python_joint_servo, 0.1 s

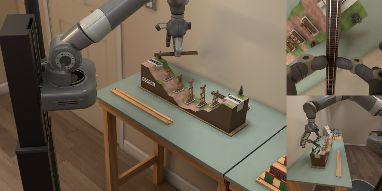R joints -1 50 53 90 -63 70 -41, 557 368 191, 3 5 -100, 6 100 5, 14, tips 0 -25 158, 30 95 176, 0 13 160, -30 94 176. Torso joints 883. Base. Camera 170 -1390 1048, 11 84 -52, 99 -12 1
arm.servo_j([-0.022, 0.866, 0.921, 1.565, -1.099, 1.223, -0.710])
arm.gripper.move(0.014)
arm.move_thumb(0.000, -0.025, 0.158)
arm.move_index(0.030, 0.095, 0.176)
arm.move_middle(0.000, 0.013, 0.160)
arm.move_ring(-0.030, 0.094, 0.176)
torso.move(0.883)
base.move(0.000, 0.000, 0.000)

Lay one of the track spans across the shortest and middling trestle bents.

arm.servo_j([0.008, 0.826, 0.920, 1.615, -1.085, 1.206, -0.495])
arm.gripper.move(0.000)
arm.move_thumb(0.000, -0.019, 0.156)
arm.move_middle(0.000, 0.006, 0.156)
arm.move_ring(-0.030, 0.094, 0.177)
